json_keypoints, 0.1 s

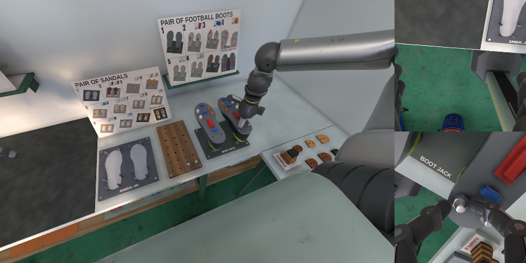R 441 -366 150, 0 0 -100, 62 -79 0, 18, tips 0 -19 145, 23 103 129, 0 16 146, -23 102 130. L 453 424 333, 0 0 -100, 0 -100 0, 126, tips 0 76 145, 23 -74 147, 0 -74 147, -23 -74 147. Base. Head -21 53. Camera 123 -27 661, 56 -22 -80, -36 -93 0
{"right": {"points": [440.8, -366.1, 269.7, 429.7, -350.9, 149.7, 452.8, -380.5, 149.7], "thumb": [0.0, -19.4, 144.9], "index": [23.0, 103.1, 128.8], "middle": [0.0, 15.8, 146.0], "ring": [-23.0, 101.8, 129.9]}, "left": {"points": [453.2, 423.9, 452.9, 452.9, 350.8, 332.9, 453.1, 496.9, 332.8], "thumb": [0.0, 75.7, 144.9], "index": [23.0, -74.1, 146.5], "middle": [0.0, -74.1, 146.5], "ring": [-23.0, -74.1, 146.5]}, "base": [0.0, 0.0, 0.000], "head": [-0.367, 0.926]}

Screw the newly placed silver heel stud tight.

{"right": {"points": [440.6, -366.6, 269.8, 434.9, -358.3, 149.8, 447.2, -374.0, 149.8], "thumb": [0.0, -14.6, 144.8], "index": [23.0, 104.0, 127.4], "middle": [0.0, 1.9, 140.0], "ring": [-23.0, 105.3, 126.4]}, "left": {"points": [453.5, 423.7, 452.9, 453.1, 350.7, 332.9, 453.2, 496.8, 332.9]}, "base": [0.0, 0.1, 0.000]}
